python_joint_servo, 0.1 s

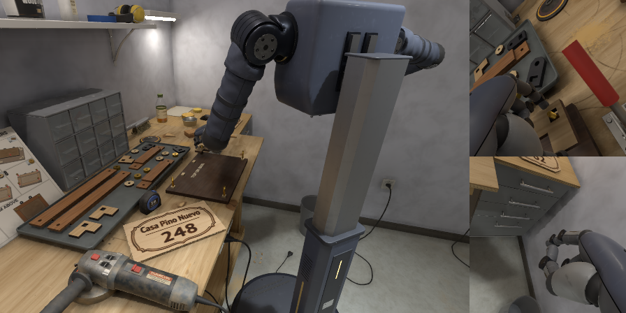R joints 17 83 -50 105 56 -26 25, 452 -426 164, 0 0 -100, 98 20 0, 0, tips 33 78 94, 29 109 122, 5 40 64, -10 38 59, -22 37 54. L joints 18 12 -32 83 -17 -87 80, 538 210 59, -1 0 -100, -63 -77 0, 39, tips 15 -11 124, 15 -83 125, 6 -45 63, -10 -42 56, -22 -41 51. Torso joints 941. Base. Camera -555 573 586, 81 -39 -45, -42 -91 4
right.servo_j([0.300, 1.453, -0.867, 1.839, 0.981, -0.447, 0.442])
right.gripper.move(0.000)
right.move_thumb(0.033, 0.078, 0.094)
right.move_index(0.029, 0.109, 0.122)
right.move_middle(0.005, 0.040, 0.064)
right.move_ring(-0.010, 0.038, 0.059)
right.move_little(-0.022, 0.037, 0.054)
left.servo_j([0.320, 0.214, -0.561, 1.452, -0.291, -1.512, 1.399])
left.gripper.move(0.039)
left.move_thumb(0.015, -0.011, 0.124)
left.move_index(0.015, -0.083, 0.125)
left.move_middle(0.006, -0.045, 0.063)
left.move_ring(-0.010, -0.042, 0.056)
left.move_little(-0.022, -0.041, 0.051)
torso.move(0.941)
base.move(0.000, 0.000, 0.000)

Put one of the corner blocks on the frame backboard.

right.servo_j([0.299, 1.454, -0.867, 1.841, 0.979, -0.446, 0.445])
right.move_thumb(0.033, 0.078, 0.095)
right.move_little(-0.022, 0.038, 0.055)
left.servo_j([0.313, 0.208, -0.564, 1.417, -0.301, -1.475, 1.416])
left.gripper.move(0.023)
left.move_thumb(0.016, -0.022, 0.124)
left.move_index(0.016, -0.072, 0.124)
left.move_ring(-0.011, -0.041, 0.057)
left.move_little(-0.021, -0.041, 0.052)
